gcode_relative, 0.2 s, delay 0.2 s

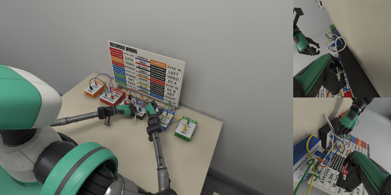R 598 -131 160, 96 -12 -26, 13 99 0, 11, tips 17 29 107, 17 66 108, 6 43 74, -10 40 66, -21 39 60. L 604 61 60, 97 2 -23, -2 100 -2, 2, tips 16 -34 106, 18 -57 109, 7 -46 63, -10 -43 56, -22 -42 51. Base. Camera -26 -421 917, 61 36 -70, 50 -87 -1

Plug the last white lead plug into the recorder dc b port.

T1 G91 G1 X0.0 Y0.0 Z0.0 A0.0 B0.0 C0.0 S10.8
T2 G91 G1 X-18.4 Y1.3 Z38.0 A-0.7 B5.1 C7.2 S12.6
T2 M100 (thumb) 0.5 2.1 -0.5
T2 M100 (index) -0.5 -3.4 -0.6
T2 M100 (middle) 0.0 0.1 4.7
T2 M100 (ring) 0.1 1.8 4.3
T2 M100 (little) -0.5 1.1 2.2
